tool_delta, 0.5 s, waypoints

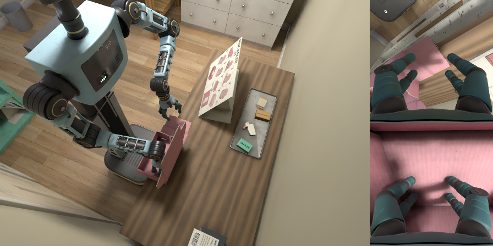R -115 1095 325, 0 100 0, 38 0 93, 56, tips 19 -36 131, 19 36 131, -19 36 131, -19 -36 131. L -66 1041 607, 25 96 -16, 82 -12 56, 57, tips 19 36 132, 19 -36 131, -19 -36 131, -19 37 131. Base. Camera 1113, 0 89 46, 100 0 0

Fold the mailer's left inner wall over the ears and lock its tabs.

R500500513500500500511t501498500i500510501m500502501r500500500 L543507495456486560499i500500500m500500500 B500500500
